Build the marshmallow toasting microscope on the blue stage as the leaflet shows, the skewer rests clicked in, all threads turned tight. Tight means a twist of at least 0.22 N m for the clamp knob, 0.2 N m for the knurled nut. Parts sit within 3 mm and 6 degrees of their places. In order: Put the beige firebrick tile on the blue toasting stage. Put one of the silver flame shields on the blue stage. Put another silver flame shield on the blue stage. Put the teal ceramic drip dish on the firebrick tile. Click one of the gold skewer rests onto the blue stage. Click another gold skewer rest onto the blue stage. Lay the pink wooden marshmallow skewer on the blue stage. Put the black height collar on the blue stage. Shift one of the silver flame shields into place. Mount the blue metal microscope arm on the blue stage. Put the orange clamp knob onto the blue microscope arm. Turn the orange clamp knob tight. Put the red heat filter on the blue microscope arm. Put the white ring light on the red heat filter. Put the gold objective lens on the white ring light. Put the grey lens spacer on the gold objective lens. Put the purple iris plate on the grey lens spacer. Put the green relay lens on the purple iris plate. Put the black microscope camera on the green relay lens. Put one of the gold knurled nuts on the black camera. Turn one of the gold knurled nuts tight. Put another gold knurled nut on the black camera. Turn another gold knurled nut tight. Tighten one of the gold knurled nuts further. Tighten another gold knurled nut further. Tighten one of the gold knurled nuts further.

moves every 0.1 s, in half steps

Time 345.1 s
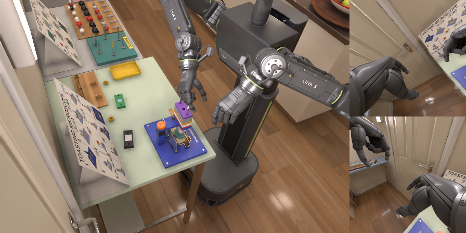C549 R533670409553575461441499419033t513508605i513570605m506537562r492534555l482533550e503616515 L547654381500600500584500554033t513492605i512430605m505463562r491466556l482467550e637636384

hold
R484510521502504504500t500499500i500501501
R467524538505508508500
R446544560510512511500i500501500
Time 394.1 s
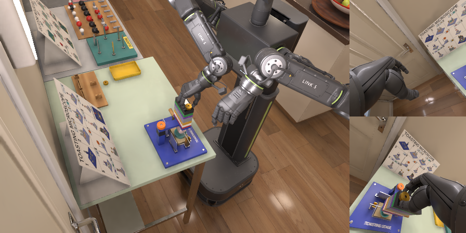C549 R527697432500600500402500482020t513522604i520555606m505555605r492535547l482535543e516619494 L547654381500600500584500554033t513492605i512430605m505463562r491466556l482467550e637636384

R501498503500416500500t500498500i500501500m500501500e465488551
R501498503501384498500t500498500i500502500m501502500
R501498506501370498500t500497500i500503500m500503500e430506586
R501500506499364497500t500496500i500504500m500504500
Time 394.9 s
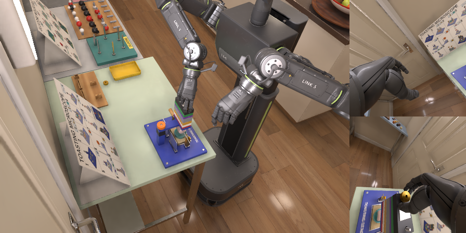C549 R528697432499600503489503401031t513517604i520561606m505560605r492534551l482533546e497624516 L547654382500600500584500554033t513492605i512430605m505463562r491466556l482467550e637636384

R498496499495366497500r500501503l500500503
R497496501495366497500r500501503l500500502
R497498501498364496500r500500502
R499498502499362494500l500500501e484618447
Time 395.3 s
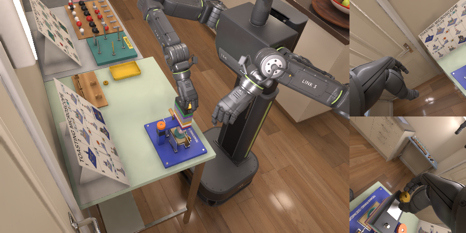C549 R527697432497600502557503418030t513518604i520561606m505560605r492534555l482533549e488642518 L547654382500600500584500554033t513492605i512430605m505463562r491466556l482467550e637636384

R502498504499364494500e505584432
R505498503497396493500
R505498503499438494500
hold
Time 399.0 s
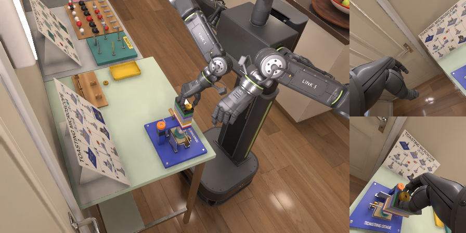C549 R527697432500600501402500482021t513522605i520556606m505555605r491536547l482535542e516619494 L547654381500600500584500554033t513492605i512430605m505463562r491466556l482467550e637636384

R499498502498432499500t500498500i500502500m500502500e470492540
R499498502498396499500t500498500i500502500m500502500
R500498504498374499500t500497500i500504500m500503500e433502583
R500498507500366500500t500496500i500505500m500504500r500500501l500500502
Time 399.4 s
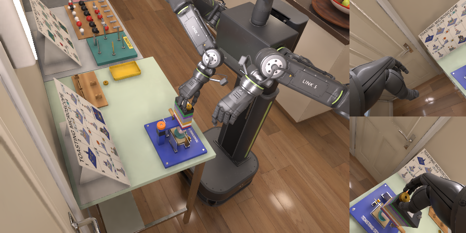C549 R527697431500600501425500434027t513519605i520559606m505558605r491536547l482535542e509618502 L547654382500600500584500554033t513492605i512430605m505463562r491466556l482467550e637636384

R501500506500362500500i500503499r500498505l500499503e423530589
R501498506500362500500t500499500r500499504l501498505
R502498504498360499500t500501500l500499503
R501498503497362498500r500500502l501498503
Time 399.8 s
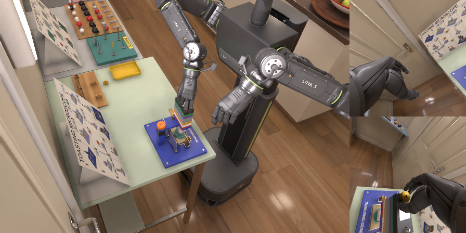C549 R528697432499600503491503400031t513517605i520561605m505561605r492534551l482533547e498623515 L547654381500600500584500554033t513492605i512430605m505463562r491466556l482467550e637636384

R499498502497364498500
R497498501495366497500r500500502l501499502
R497498501498366496500r500500502l500500501
R499498502499362494500e473628460
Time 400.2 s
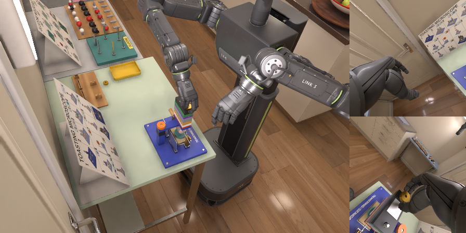C549 R527697432497600502559503419030t513518605i520561605m505561605r492534554l482532549e488640518 L547654382500600500584500554033t513492605i512430605m505463562r491466556l482467550e637636384

R501498503499360494500r500500502l500501501e498598435
R505496503497382493500
R506496502499422494500
hold
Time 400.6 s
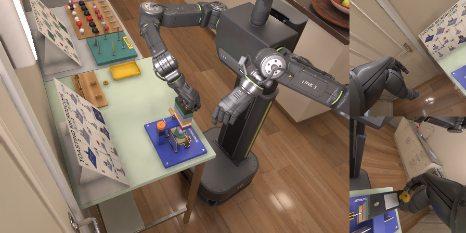C549 R527697431499600500594501466030t513518605i520561605m505561605r492534555l482533550e488653510 L547654381500600500584500554033t513492605i512430605m505463562r491466556l482468550e637636384

R502498504
hold
hold
hold
Rt500505500i500496500m500495500
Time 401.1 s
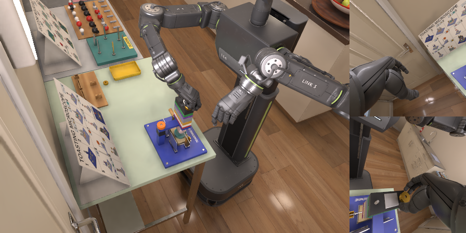C549 R527697432500600500595500469030t513518605i520561605m505561605r492534555l482533550e489654508 L547654382500600500584500554033t513492605i512430605m505463562r491466556l482468550e637636384

hold
R501500503500502500500t500505500i500496500m500495500
Rt500505500i500496500m500495500
Rt500499500i500496500m500495500
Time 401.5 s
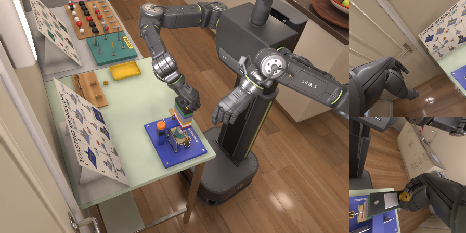C549 R527697432500600501595500468021t513522605i520557605m505556605r492534555l482533550e489654508 L547654381500600500584500554033t513492605i512430605m505463562r491466556l482467550e637636384

R501500506500510500500t500501499i499500500m500499499e497492508
R500500504500544500500t500507498i499499499m500497498r500500499e491478530
R500500504499584502500t501514497i499497499m500495498r500500497l500500498
R500498504499614502500t502517496i499494499m500493498e495422565
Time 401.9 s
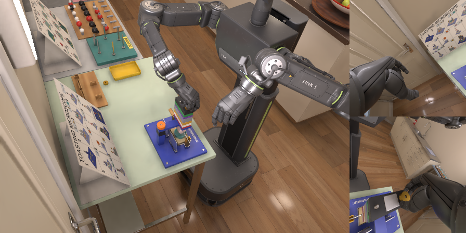C549 R527697432499600501587501451020t512523604i520556605m505555605r492534554l482533549e488651512 L547654381500600500584500554033t513492605i512430605m505463562r491466556l482467550e637636384

R501498506497628501500t502515496i499493499l501500498
R502498504497630498500i499492498m500492497r500500498l501501498e543356534
R502498504497628498500t502513496r500500498
R502498504497624498500r500500498l500500498e586356488
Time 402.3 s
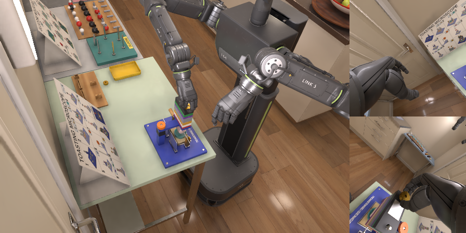C549 R527697432499600502535502406019t512524604i520556605m506555605r492534551l483534547e492631518 L547654382500600500584500554033t513492605i512430605m505463562r491466556l482467550e637636384

R501498506497622498500e578398474
R501498506497624501500r500500498l500500498e555448461
R501498503496628502500
R501498503496634502500
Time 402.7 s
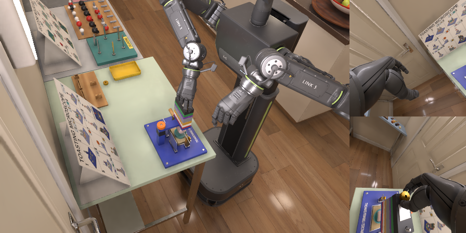C549 R527697432501600502469502405019t512524604i520556605m506555605r492534549l482534545e503618514 L547654381500600500584500554033t513492605i512430605m505463562r491466556l482467550e637636384

R501498503496636502500t503514496m499492497r500501498l500501498
R502498501498638503500
R502498501500638504500e559518407
R501498503500616504500
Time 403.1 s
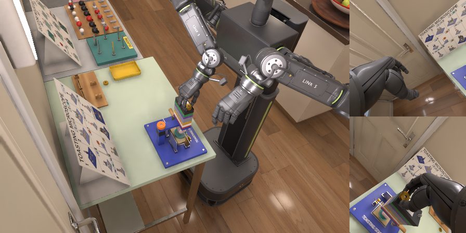C549 R527697432501600500413501451019t513523604i520555605m505554605r492535548l482535543e513616501 L547654382500600500584500554033t513492605i512430605m505463562r491466556l482468550e637636384

R501498503501576503500m500494498r499501499
hold
hold
hold
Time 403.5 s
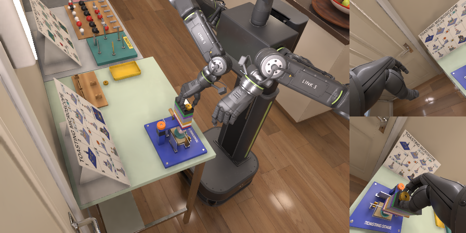C549 R527697432500600500402500482019t512523604i520555605m505554605r491536547l482535543e516619495 L547654381500600500584500554033t513492605i512430605m505463562r491466556l482468550e637636384

hold
hold
Rt501508498i500497499m500497499
R501498503500492500500t500499500i500500501m500499500e488508500
R501498503500458500500i500501500m500501500e479498522
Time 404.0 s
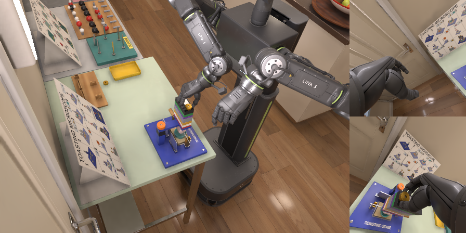C549 R527697432500600500402500480021t512521605i520556606m505555605r491536547l482535543e516619495 L547654381500600500584500554033t513492605i512430605m505463562r491466556l482467550e637636384

R501498503500416500500t500499500i500502500m500502500e465488549
R501500503500384500500t500499500m500503500
R501498506500370500500t500498500i500503500m500503500e431506584
R501498506498364499500t500497500m500503500
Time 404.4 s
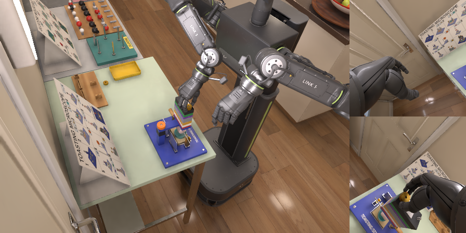C549 R527697432500600501430501429026t513519605i520558605m505558605r491536547l482535543e508618504 L547654382500600500584500554033t513492605i512430605m505463562r491466556l482467550e637636384

R501498506498362499500e424534587
R501498506498362499500i500501500m500502500r500500503l500500502
R500498504498362499500i500501500r500499503l500499503
R499498502497364498500r500498506l501498505
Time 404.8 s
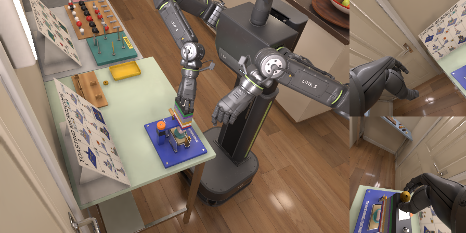C549 R528697432499600503498503400030t513517605i520560605m505560605r491535550l482534545e497624516 L547654382500600500584500554033t513492605i512430605m505463562r491466556l482468550e637636384

R498496499497366498500t500501500i500501500r500500504l500499503
R498498499495366497500r500500503l500500503
R499498502498364496500r500500502
R501498503499360494500l501500502e483624449
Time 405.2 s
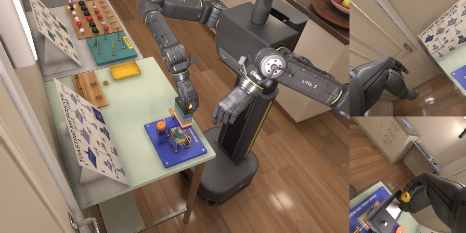C549 R527697432497600502565503424030t513518605i520561605m505560605r491534554l482533549e488642518 L547654382500600500584500554033t513492605i512430605m505463562r491466556l482467550e637636384

R502498504499364494500r500500501e506584430
R505498503497396493500r500500501
R505496503499438494500
hold
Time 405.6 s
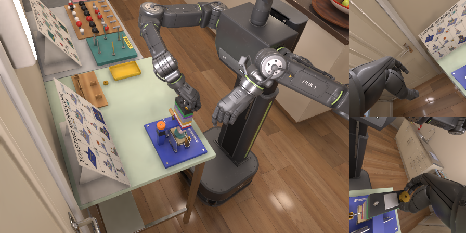C549 R527697431500600500595500467030t513518605i520561605m505560605r491534555l482533550e488653509 L547654381500600500584500554033t513492605i512430605m505463562r491466556l482467550e637636384

hold
hold
hold
R501500503t500503500i500498500m500497500
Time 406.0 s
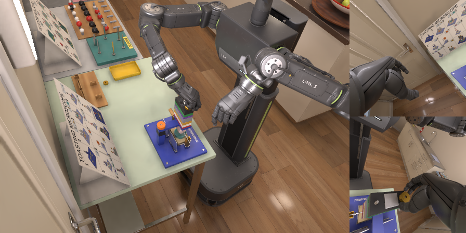C549 R527697432500600500595500469029t513518605i520561605m505560605r491534555l482533550e489653508 L547654382500600500584500554033t513492605i512430605m505463562r491466556l482467550e637636384

R501500503500502500500t500506500i500495500m500495500
Rm500495500
R500500504t500505500i500495500m500495500
R500500504500502500500t500500499i500495500m500494500
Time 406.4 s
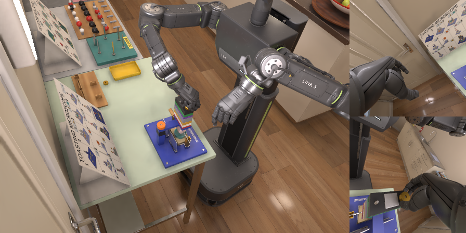C549 R527697432500600500595500469021t512522605i520556606m505556606r491534555l482533550e489653509 L547654381500600500584500554033t513492605i512430605m505463562r491466556l482468550e637636384

R501502503500510500500t500504499i500498500m500498499
R501502503500544500500t501511497i499496498m500496497r500500499l500500499e491480530
R500502504499584502500t502517496i499495498m500494497r500500498l500500498
R500500504499614502500t502517495i499494498e494422565
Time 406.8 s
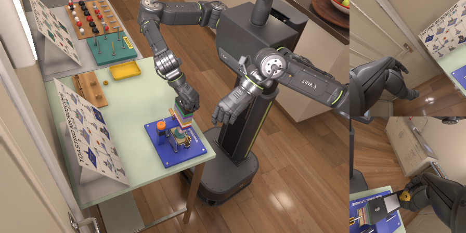C549 R527697432499600501583502444019t512524604i520556605m505555605r491534554l482533548e488651512 L547654382500600500584500554033t513492605i512430605m505463562r491466556l482467550e637636384

R500498504497628501500r500500498l501500498
R502498504497630498500t502514496i498493498m500493497r500500498l501500498e541360536
R502498504497626498500i498492498r500500498
R502498504497620498500r500500498l500500498e586356488
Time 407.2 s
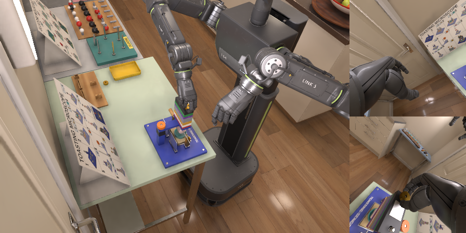C549 R527697432499600501527501404019t513524604i520556605m506555605r491534551l482533546e492631519 L547654382500600500584500554033t513492605i512430605m505463562r491466556l482467550e637636384

R502498504498618499500e576398472
R501498503498622499500i499493498r500500498l500500498e553448460
R501498503497628501500
R499498502496634502500r500501498l500501498
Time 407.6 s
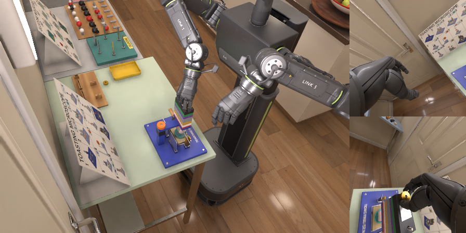C549 R527697432501600502462502407019t512524604i520556605m506555605r492534549l482533544e502618514 L547654381500600500584500554033t513492605i512430605m505463562r491466556l482467550e637636384

R501498503496636502500
R501498503498638503500
R501498503498638503500e556518408
R501498503501620503500r500501499l500501499
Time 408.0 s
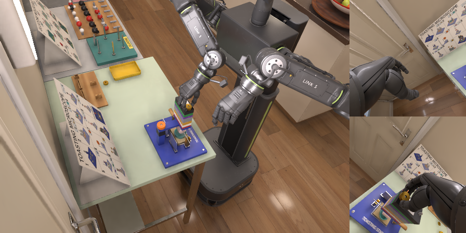C549 R527697432501600500409501458019t512523605i520555605m506554605r492535548l482534543e512616501 L547654382500600500584500554033t513492605i512430605m505463562r491466556l482468550e637636384

R501498503501580503500
R501498503502542501500
hold
hold
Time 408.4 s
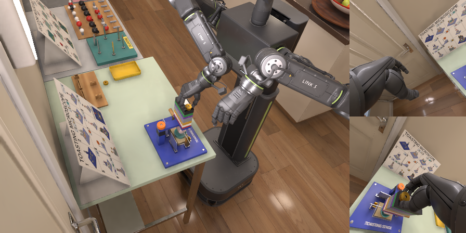C549 R527697432500600500402500482019t512523605i520555605m506554605r492536547l482535542e516619495 L547654382500600500584500554033t513492605i512430605m505463562r491466556l482467550e637636384

hold
Rt503516495m499494498
Rt502509498i499497499m500497499
Rt500501500i500499500m500499500
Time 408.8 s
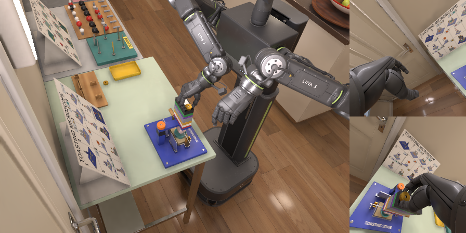C549 R527697432500600500402500482020t512523605i520555605m505555605r492536547l482535542e516619494 L547654381500600500584500554033t513492605i512430605m505463562r491466556l482467550e637636384

R501500503500480500500t500499500i500501500m501501500e482508510
R501500503500440500500t500498500i500501500m500501500e474492533
R501500503500402500500t500498500i500502500m500502500e457488561
R500498504500378500500t500498500i500503500m500503500
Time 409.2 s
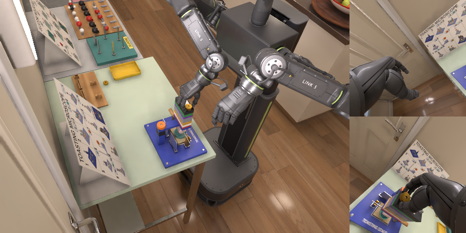C549 R527697431500600501412500452025t512520605i520557605m506557605r492536547l482535542e512618498 L547654381500600500584500554033t513492605i512430605m505463562r491466556l482468550e637636384

R501498506498366499500t500497500m500503500e426512588
R501498506498362499500
R501498506498362499500i500501500m500502500r500500501l500499503
R501498506498362499500i500501500r500498505
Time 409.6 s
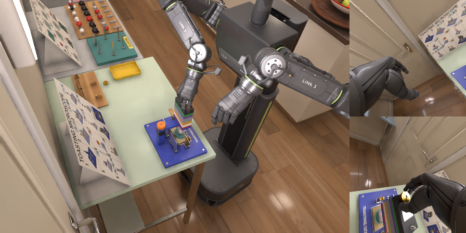C549 R528697432500600502468502405029t512517605i520559605m506560605r492536548l481534544e501621512 L547654382500600500584500554033t513492605i512430605m505463562r491466556l482467550e637636384

R501498503498362499500t501500500i500501500r500499504l501498505
R499498502497364498500i500501500l500499502
R498498499495366497500t500501500r500500502l500500501
R497498501495366497500l500500501
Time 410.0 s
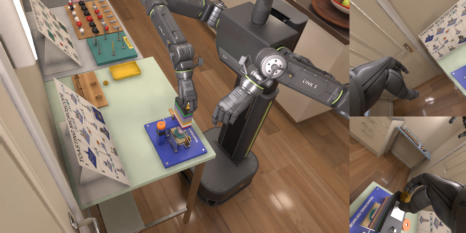C549 R527697432498600502540503408030t513518605i520560605m506560605r492534552l481533547e491634519 L547654382500600500584500554033t513492605i512430605m505463562r491466556l482467550e637636384

R499498502496364495500r500500502l501499502e471622467
R501498503499362494500r500500502l501499502
R503498502499376494500e510572431
R505498503499414494500r500500501l500500501
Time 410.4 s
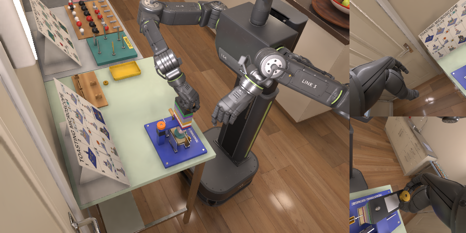C549 R527697432499600500590502456029t513518605i520560605m506560605r492534554l482532549e488651512 L547654381500600500584500554033t513492605i512430605m505463562r491466556l482467550e637636384

R505498503r500500501
R504498505499482497500
Rl500500501
hold
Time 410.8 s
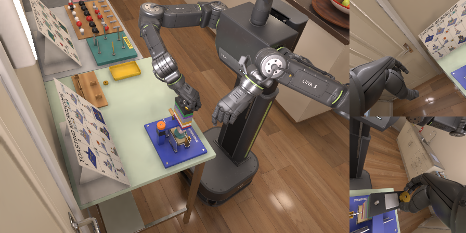C549 R527697432500600500595500469029t513518605i520560605m506560605r492534555l482532550e488653509 L547654382500600500584500554033t513492605i512430605m505463562r491466556l482467550e637636384

hold
Rt500506500i500496500m500496500
Rm500495500
R501498503500502500500t500506500i500496500m500495500
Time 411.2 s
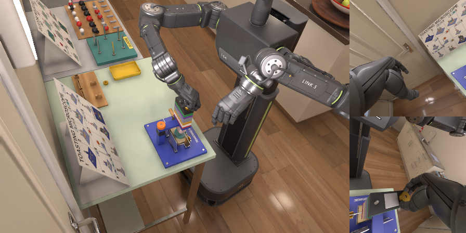C549 R527697432500600500595500469023t512522605i520557605m506557605r492534555l482532550e489653509 L547654381500600500584500554033t513492605i512430605m505463562r491466556l482468550e637636384

Rt500501499i500496500m500495500
Ri500495500m500499500
R499498502500510500500t501505499i500499500m500499499
R498500503502544501500t501512498i499498499m499496498r500500499l500501499
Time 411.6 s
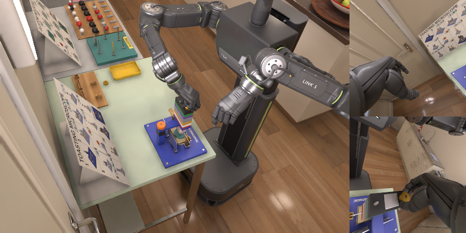C549 R527697431500600500594500465021t512522605i521555606m506555605r492534555l482532550e488653509 L547654381500600500584500554033t513492605i512430605m505463562r491466556l482467550e637636384

R498500503502584501500t501515497i499497499m499495498r500500497l501500498e489456552
R500500504500614500500t501513497i499495499l501500498
R501498503498628499500i499494498m500494498l501500498e514390553
R502498504498630499500t501513497i499492498r500500498l501500498
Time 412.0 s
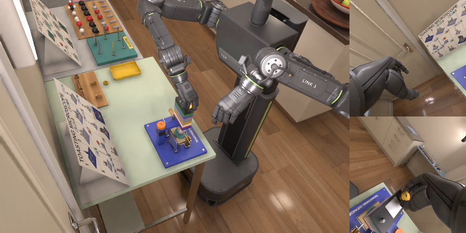C549 R527697432499600502558502419019t512524605i520556605m505555605r492534552l483533548e488644517 L547654382500600500584500554033t513492605i512430605m505463562r491466556l482467550e637636384

R502498504498628499500t502515495m500493497r500500498
R502498504498624499500m500493498r500500498l500500498e586356488
R502498504498624499500i498493498r500500498l500500498e579394472
R501498503497626501500r500500498e557446458
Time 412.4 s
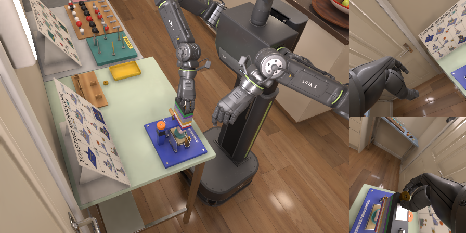C549 R527697432500600503494503400019t512524604i520556605m505555605r492534550l483533545e499621517 L547654381500600500584500554033t513492605i512430605m505463562r491466556l482467550e637636384

R499498502497632501500
R499498502496636502500t503515496i499492498r500501498l500501499
R499498502498638503500
R502498501498638503500
